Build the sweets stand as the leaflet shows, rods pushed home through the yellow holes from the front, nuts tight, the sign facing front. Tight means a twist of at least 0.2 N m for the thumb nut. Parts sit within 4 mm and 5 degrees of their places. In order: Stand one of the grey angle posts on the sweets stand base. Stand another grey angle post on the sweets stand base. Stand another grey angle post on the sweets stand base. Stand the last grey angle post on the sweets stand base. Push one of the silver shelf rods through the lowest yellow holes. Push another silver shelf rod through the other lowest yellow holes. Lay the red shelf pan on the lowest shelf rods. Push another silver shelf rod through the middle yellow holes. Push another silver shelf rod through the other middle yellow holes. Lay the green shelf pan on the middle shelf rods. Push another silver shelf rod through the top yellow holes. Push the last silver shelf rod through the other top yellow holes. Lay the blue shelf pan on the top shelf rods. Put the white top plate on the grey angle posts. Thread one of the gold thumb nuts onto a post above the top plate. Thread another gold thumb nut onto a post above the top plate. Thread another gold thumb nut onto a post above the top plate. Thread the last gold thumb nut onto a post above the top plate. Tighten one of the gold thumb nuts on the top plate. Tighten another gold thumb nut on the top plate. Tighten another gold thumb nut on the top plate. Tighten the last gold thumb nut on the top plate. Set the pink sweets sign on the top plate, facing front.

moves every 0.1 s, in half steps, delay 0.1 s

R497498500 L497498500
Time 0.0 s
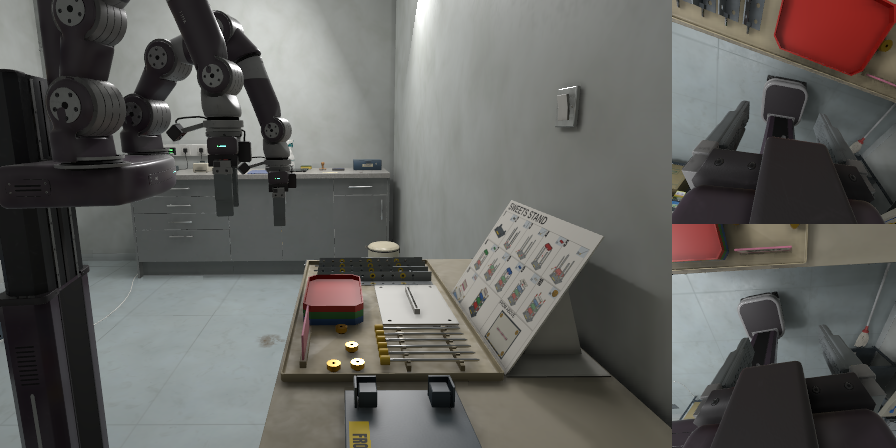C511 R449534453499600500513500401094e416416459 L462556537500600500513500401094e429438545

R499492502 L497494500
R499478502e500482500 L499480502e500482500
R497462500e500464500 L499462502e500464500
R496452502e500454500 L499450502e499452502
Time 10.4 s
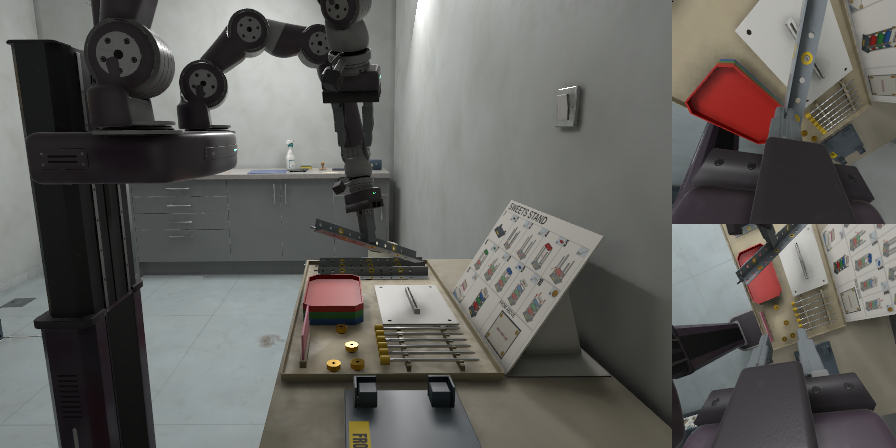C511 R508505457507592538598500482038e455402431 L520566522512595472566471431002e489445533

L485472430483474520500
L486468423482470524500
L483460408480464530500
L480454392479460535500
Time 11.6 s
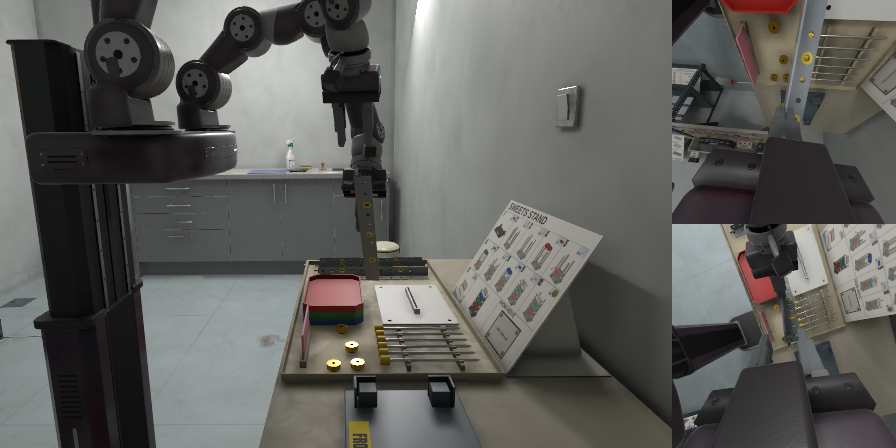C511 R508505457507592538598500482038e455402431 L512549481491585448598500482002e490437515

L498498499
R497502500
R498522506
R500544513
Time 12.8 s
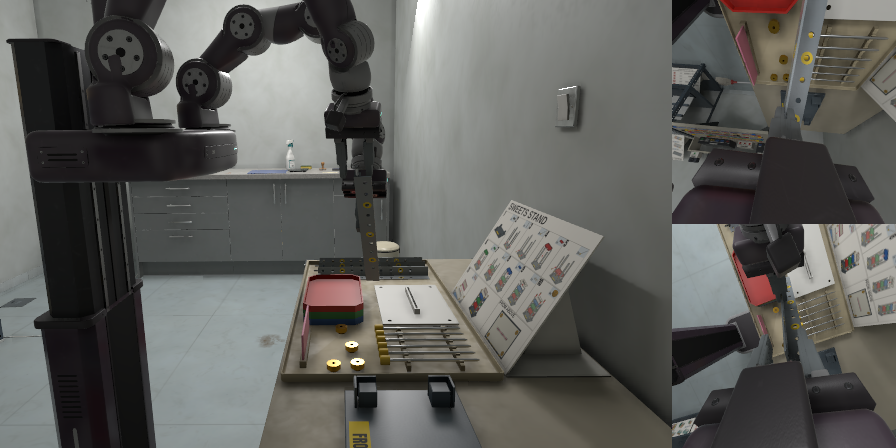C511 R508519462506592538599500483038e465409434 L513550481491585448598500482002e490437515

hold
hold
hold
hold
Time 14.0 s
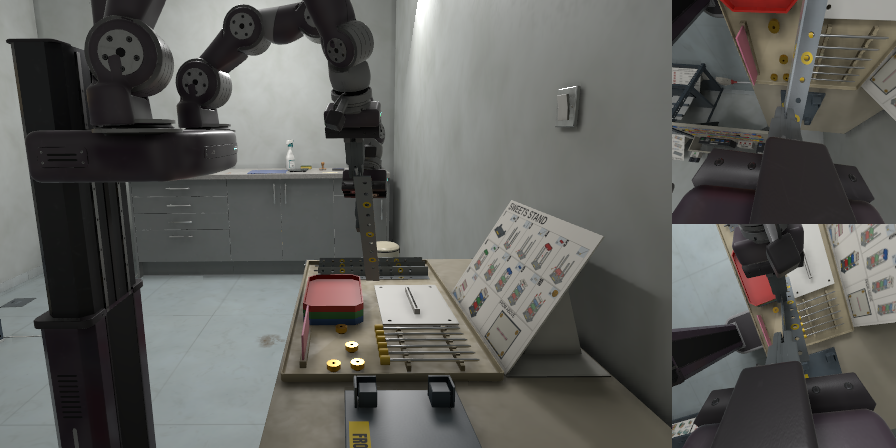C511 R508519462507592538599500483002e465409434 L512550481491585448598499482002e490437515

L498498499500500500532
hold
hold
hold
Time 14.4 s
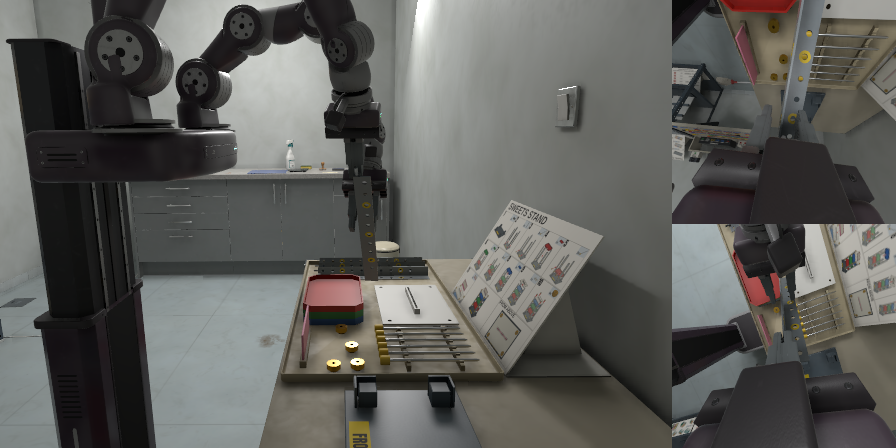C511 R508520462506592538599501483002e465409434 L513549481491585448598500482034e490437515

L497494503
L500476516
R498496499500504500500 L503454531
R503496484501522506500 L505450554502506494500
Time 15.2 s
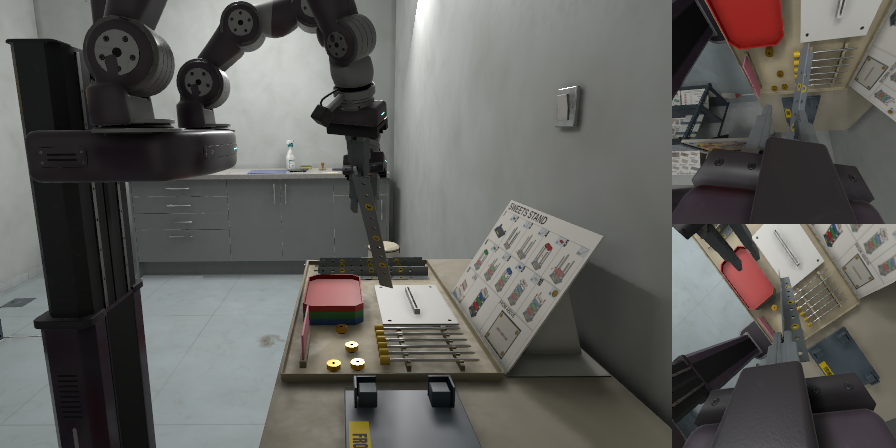C511 R511518451510593536580514442002e465408429 L515545504497589455592485465034e487431528

R517490426503588528500 L506564614522542464500
R517492426504588527500e503500481 L503552593520536473500e505530544
R517492426504588524500e501504483 L501540574516528477500e503526537
R517490426505588522500 L501540574518528478500
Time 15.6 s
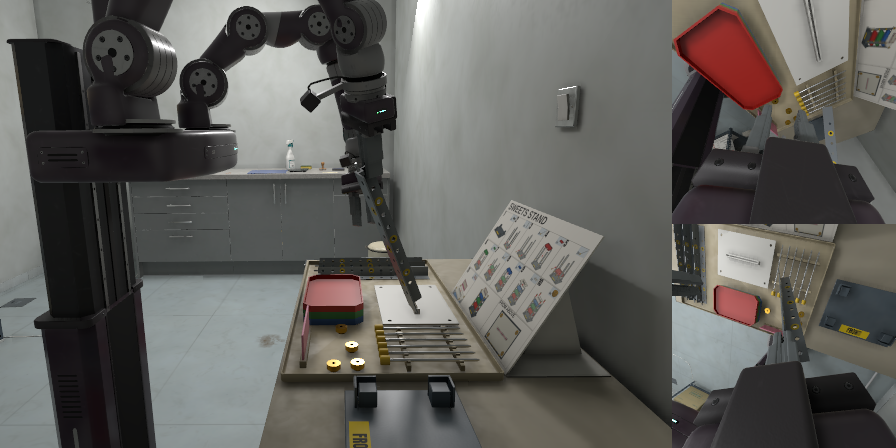C511 R515517436512595529525526407002e465407423 L517557524507593465575472440034e487438538

R516490428506584521500 L503546583520532475500
R516492438506574515500 L503550591523534475500
R514492446505566512500 L504550592524534478500
R512492445504568514500 L502544582521530481500
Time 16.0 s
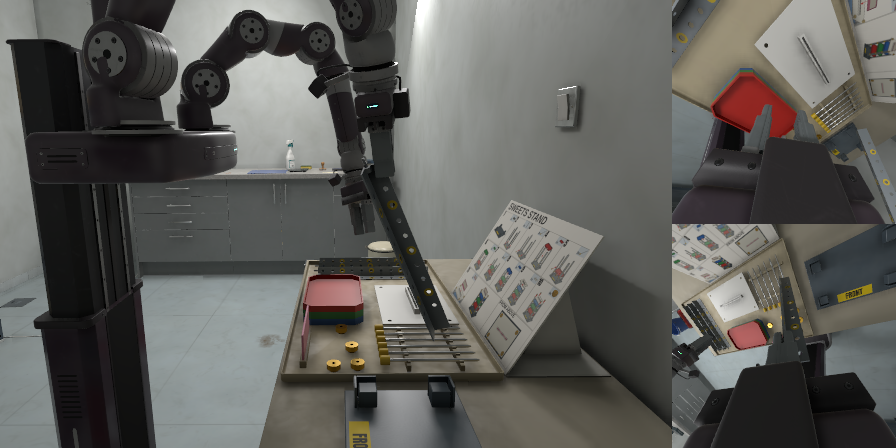C511 R519516422515596525469529410002e466407418 L519567542516596476553471420034e485447547

R514492439506576515500 L501538571520528483500
R517490433507584514500 L503542581525532482500
R517490426508588512500 L505552598529538480500
R517490426508586512500 L506560612532542480500
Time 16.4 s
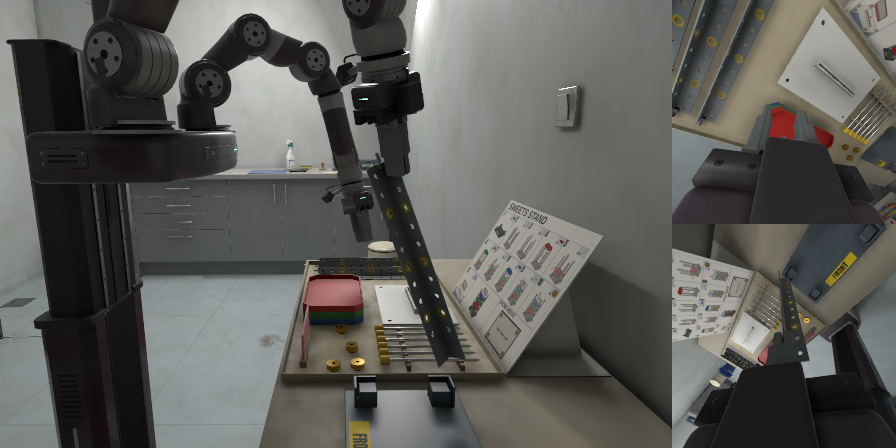C511 R522514408518596520421526445002e466408412 L520577559524596486529479406034e480458554

R517492433509582510500 L506560614535542480500
R513492443509572508500 L505550598533536483500
R512492448506564505500 L501536571524526486500
R512492442508570506500 L499518538514514493500
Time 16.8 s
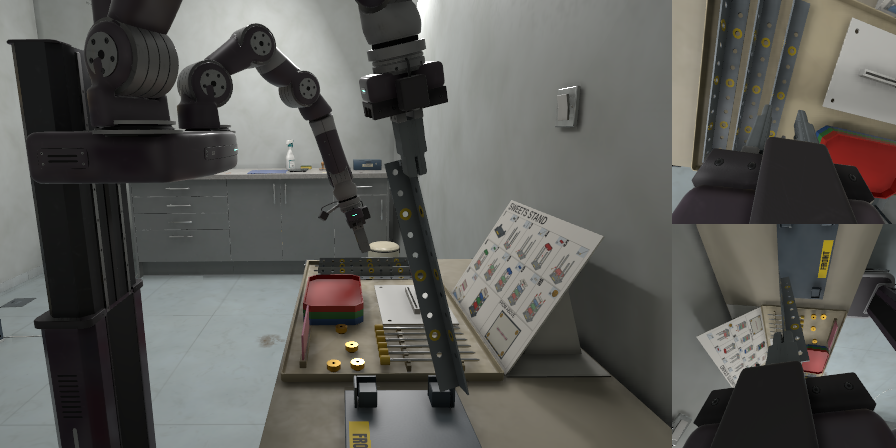C511 R525513396520597515402521496002e467409407 L522587579534594498502497400034e473473560

R515492435511580506500 L500504513507506498500
R517490426512586505500
R519490424512590505500
R517490426513592503500
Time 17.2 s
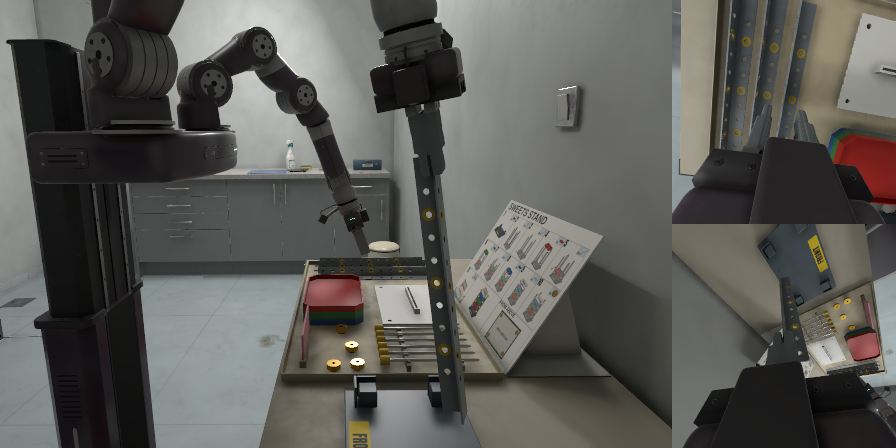C511 R529512381522597510417513555002e468412402 L522588581534594500499500400034e472475560

R517490426513592503500 L497498500
R517490426513590500500
R518490429513588500500
R514496436511578499500
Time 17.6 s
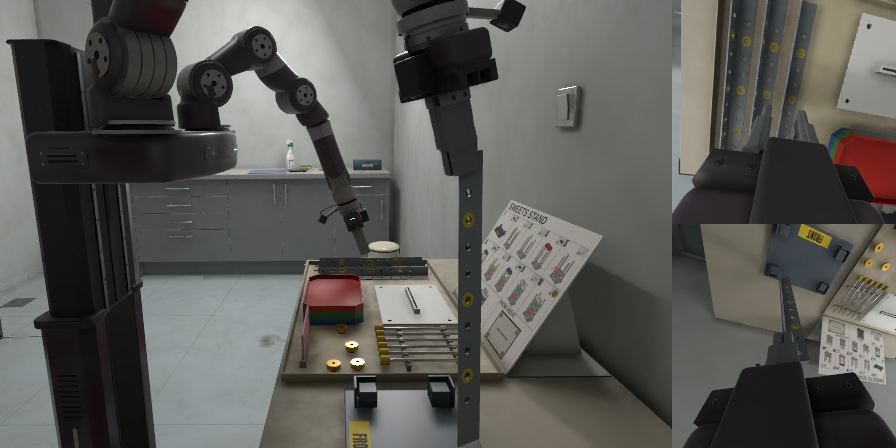C511 R533510366525597504469504595002e470416396 L522588581535594500499500400034e472475560

R511504449508564499500
R506520471504538498500
R501532490501516498500
R498524499500504500500
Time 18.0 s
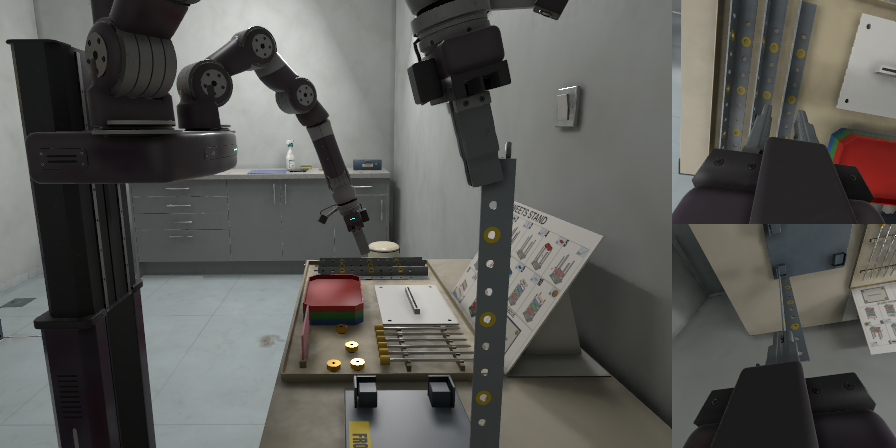C511 R535514358526597500500500600002e472420392 L522588581534594500499500400034e472475560

R497506500
hold
hold
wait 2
L499500502
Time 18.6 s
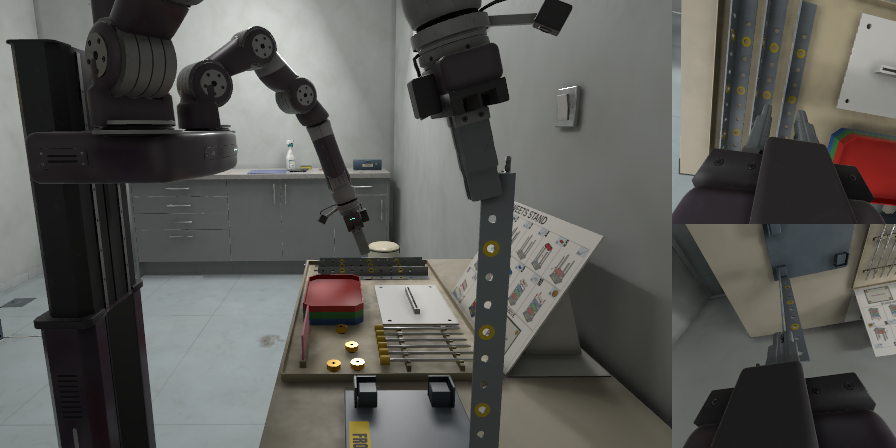C511 R535516358526597500500500600002e473421392 L522588581535594500499500400034e472475560

hold
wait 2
R496500502 L497498500
R496504502
R493508502 L497498500
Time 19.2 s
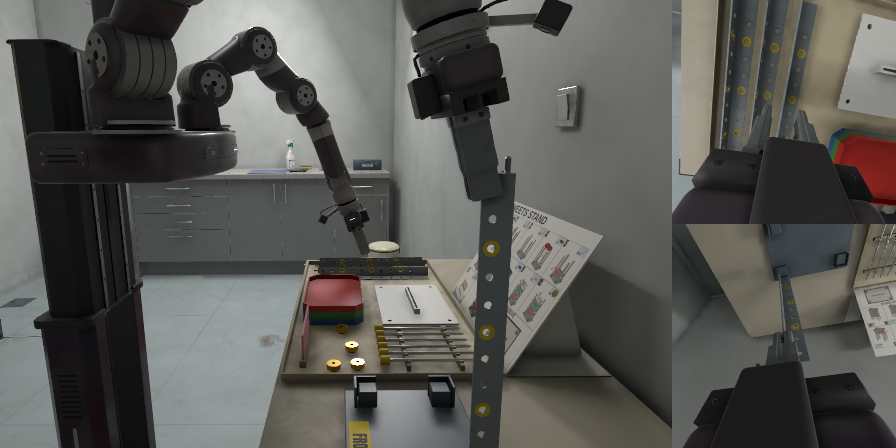C511 R535516358526597500500500600002e473421392 L522588581535594500499500400034e472475560

R493508502
R493508502
R495508503
R496510502
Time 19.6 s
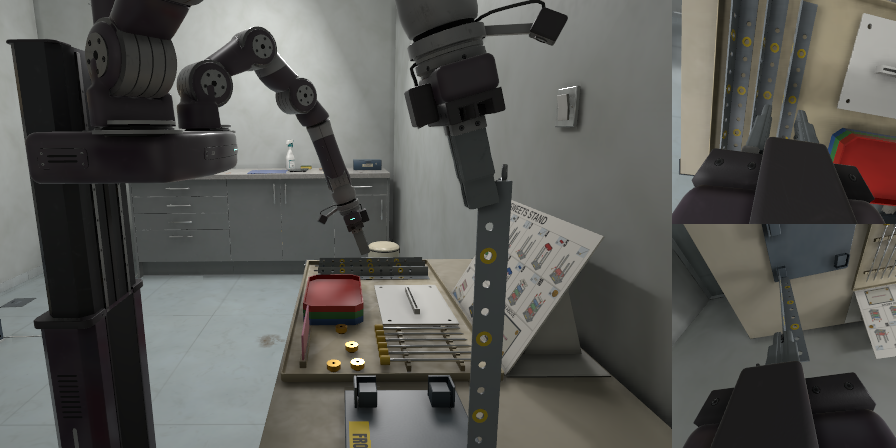C511 R534518359526597500500500600002e473422392 L522588581534594500499500400034e472475560

R497508500
R497508500
R497508500
R497508500
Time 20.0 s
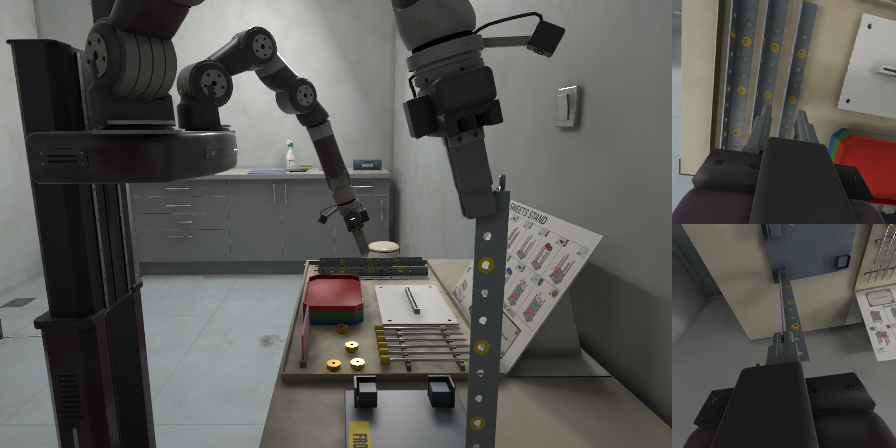C511 R534521359526597500500500600002e474423391 L522588581534594500499500400034e472475560

R497498500
hold
hold
hold
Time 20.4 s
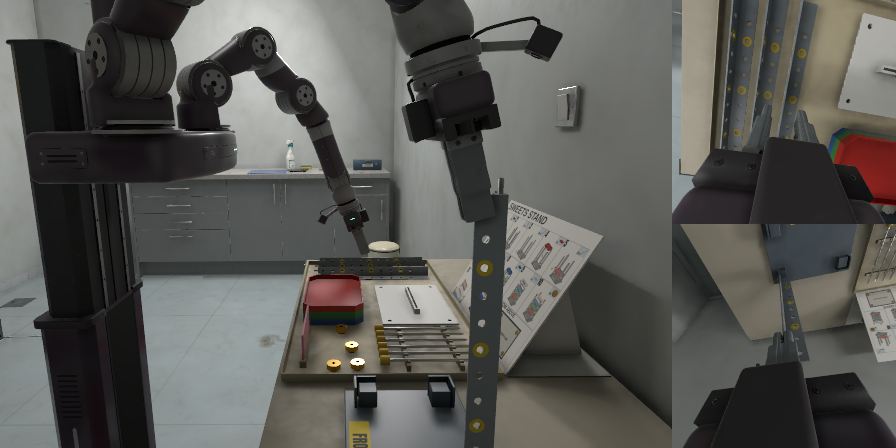C511 R534521359526597500500500600002e474423391 L522588581535594500499500400034e472475560

hold
hold
R502494494
R508492491
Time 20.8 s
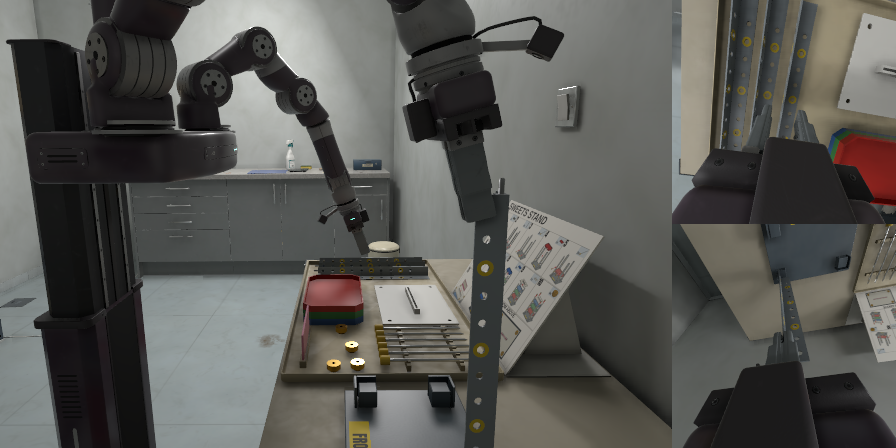C511 R534521359526597500500500600002e474423391 L522588581535594500499500400034e472475560

R510492488
R509496489
R502500494
R500504497
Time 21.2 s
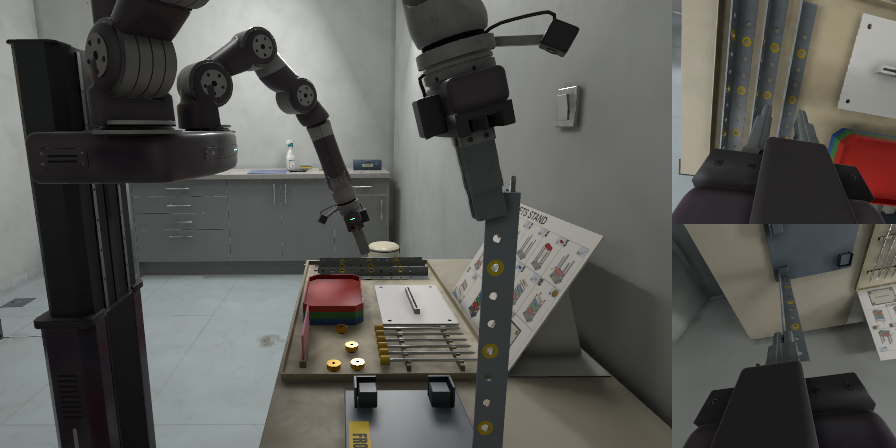C511 R536520357525597501500499600002e475425390 L522588581534594500499500400034e472475560

R497508500
R495510503
R496506505
hold
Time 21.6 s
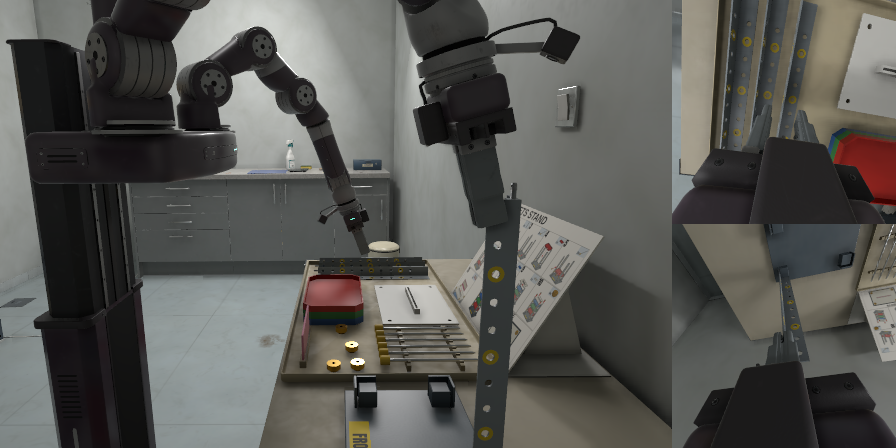C511 R536522357526597500500500600002e475426390 L522588581535594500499500400034e472475560

hold
R497498500
R496500499 L500502500
R496508499 L507526501
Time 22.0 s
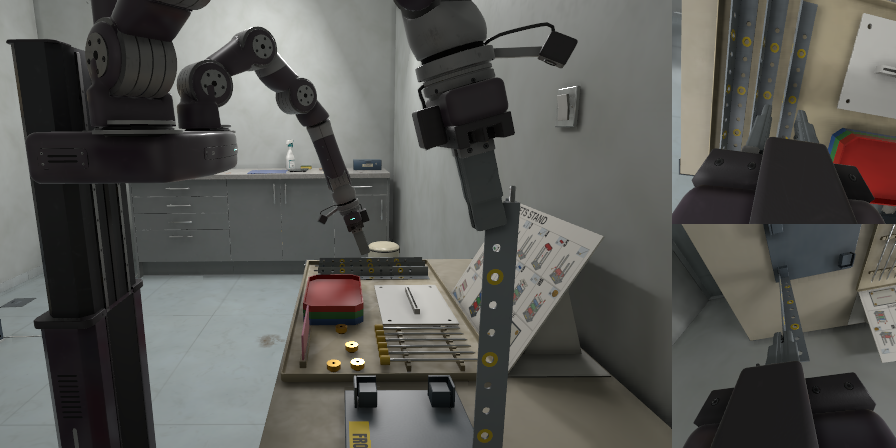C511 R536523357526597500500500600002e475426390 L522588581534594500499500400034e472475560

R497518500 L516552500
R497524503 L521560499
R497522503 L521554499
R496512502 L516542500
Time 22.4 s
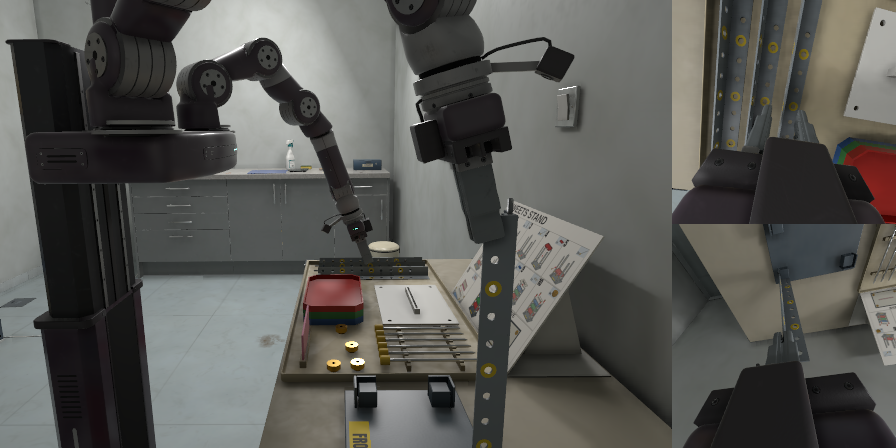C511 R536527357526597500500500600002e476428389 L526599581534594500499500400034e476487561

L508532499
L504516501
hold
hold
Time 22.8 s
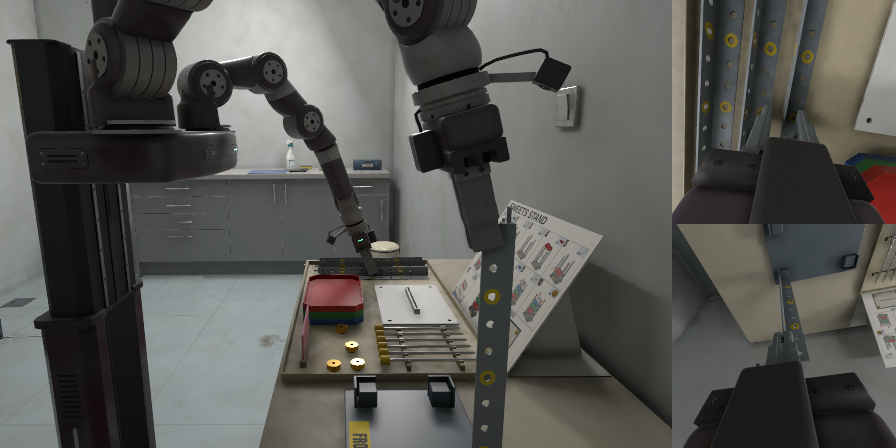C511 R535528357526597500500500600002e476428389 L528605581534594500499500400034e477492561

R497500500500500500526 L498498499501500498466
hold
hold
hold
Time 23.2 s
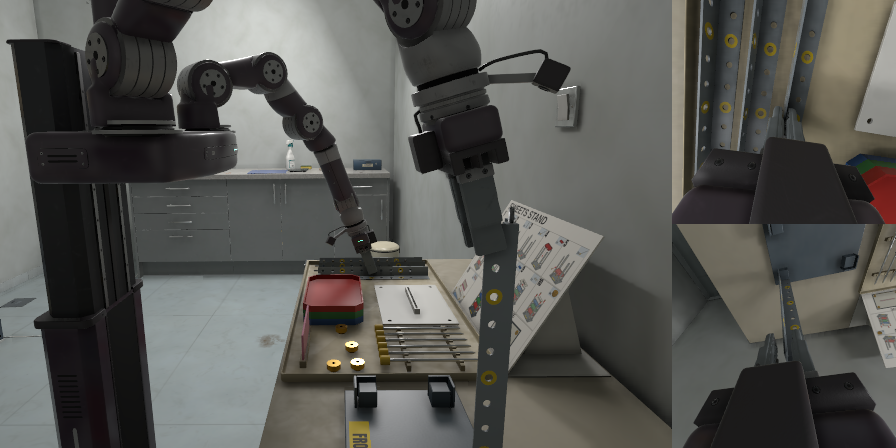C511 R535528357526597500500500600028e476428389 L528605581535594500499501400002e476492560

hold
hold
hold
R492470501 L499472502
R486440501500496500509 L498444499
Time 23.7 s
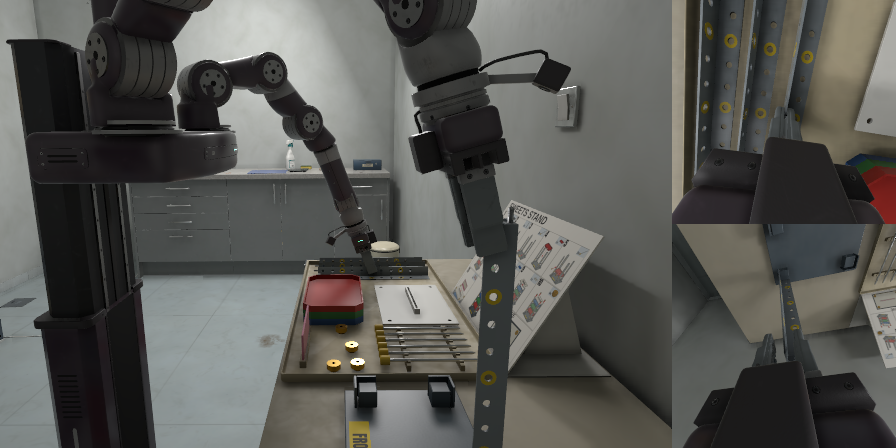C511 R535528357526597500500500600028e476427389 L528604581535594500499500400002e476490560

R482426516498478499500 L497414495497498500500
R481430536494456498500 L494400482493494502500
R480454559488428498500 L493408458486486507500
R478478573486408498500 L490430434481478510500
